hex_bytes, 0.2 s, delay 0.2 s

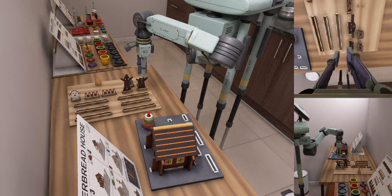R -5 480 877, 0 100 -1, -24 1 97, 21. Base. Camera 618, 2 59 81, 100 -3 0

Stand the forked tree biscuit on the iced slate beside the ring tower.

7EE8518A47FB7F47D8D40800800800
